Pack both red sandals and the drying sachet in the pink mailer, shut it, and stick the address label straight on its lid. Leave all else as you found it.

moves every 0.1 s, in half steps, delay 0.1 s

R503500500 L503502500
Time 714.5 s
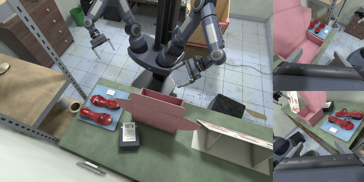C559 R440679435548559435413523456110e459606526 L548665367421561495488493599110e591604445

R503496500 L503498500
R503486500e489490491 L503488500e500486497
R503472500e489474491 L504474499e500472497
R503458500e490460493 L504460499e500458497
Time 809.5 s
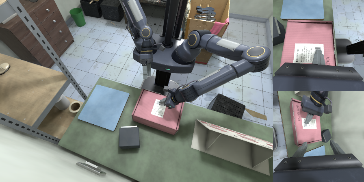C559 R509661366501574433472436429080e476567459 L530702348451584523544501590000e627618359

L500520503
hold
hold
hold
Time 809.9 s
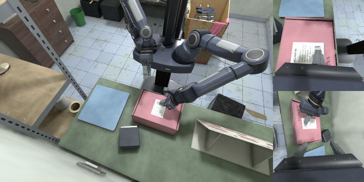C559 R509661367501574433472436429080e476567459 L530705348451584523544501590000e627620358

L500486503
L504464502500500500540
L522444499500500500540
L545440497500500500540
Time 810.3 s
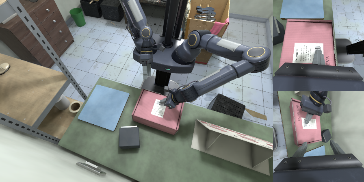C559 R509661366501574433472436429080e476567459 L531700348451584524544500590000e628619359

L564432493500500500540
L573428491500500500540e543468545
L576426489500500500540e547480545
L572430490500500500540e545498539
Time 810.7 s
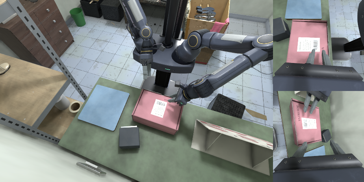C559 R509661366501574433472436429080e476567459 L544686346451584523544501590031e637611368

L557446493502500499540
L542462497500500500528
L522480499
L507494502
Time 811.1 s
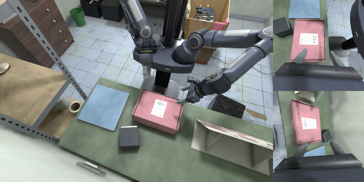C559 R509661366501574433472436429080e476567459 L555676344451584523544501590080e645608378

hold
hold
L500500503
hold
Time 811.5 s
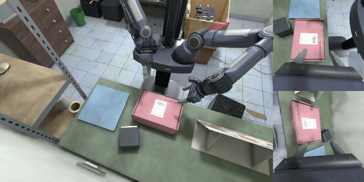C559 R509661366501574433472436429080e476567459 L555676344451584523544501590080e646607378

hold
hold
hold
hold
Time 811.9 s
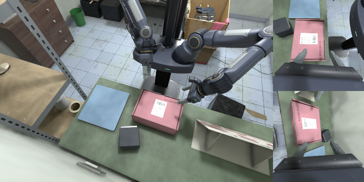C559 R509661366501574433472436429080e476567459 L555676344451584523544500590080e646608378

hold
hold
hold
hold
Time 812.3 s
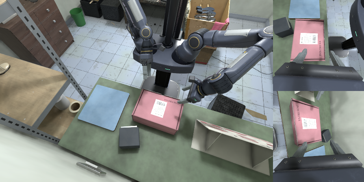C559 R509661366501574433472436429080e476567459 L555676344451584523544500590080e646608378

done
